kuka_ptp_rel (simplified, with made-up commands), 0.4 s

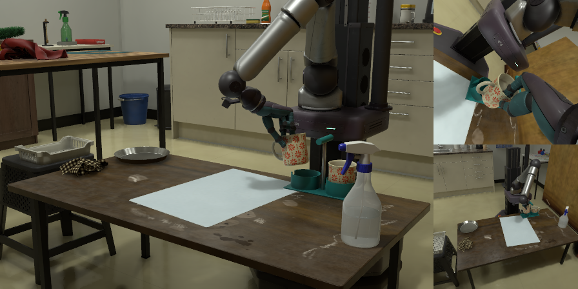R joints -23 42 -44 112 36 95 149, 316 22 577, -7 39 -92, -94 29 20, 0, tips 15 37 124, 24 50 126, 6 54 126, -10 43 55, -22 42 51. Torso joints 330. Base. Camera 1644 780 916, -78 -59 -22, -60 80 0

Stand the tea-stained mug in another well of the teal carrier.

PTP_REL {A1 -4.78, A2 2.98, A3 0.18, A4 1.90, A5 0.91, A6 0.04, A7 9.74}
GRIP(0.6)
SET_middle({middle_x 0.1, middle_y 1.3, middle_z 0.6})
